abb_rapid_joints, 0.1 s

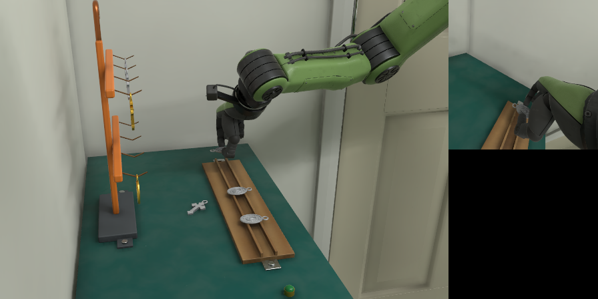R joints 11 40 84 -105 111, 406 -547 40, 9 -10 -99, -51 -86 4, 10, tips 18 29 106, 18 64 108, 7 44 63, -10 42 56. Torso joints 708. Camera 1018 112 438, -62 -67 -40, -73 68 0
MoveAbsJ [10.6,40.3,83.5,-105.3,111.1], vmax, fine, tool0;
g_MoveTo 10.0;
Set_thumb [17.7,28.9,106.3];
Set_index [17.5,64.0,108.1];
Set_middle [6.7,43.7,63.1];
Set_ring [-9.9,42.0,56.1];
Set_torso [707.6];

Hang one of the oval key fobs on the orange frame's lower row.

MoveAbsJ [10.5,40.9,85.2,-105.7,112.7], vmax, fine, tool0;
g_MoveTo 0.0;
Set_thumb [17.3,30.6,104.5];
Set_index [18.6,58.1,105.7];
Set_middle [6.7,44.2,62.6];
Set_ring [-9.9,42.0,55.8];
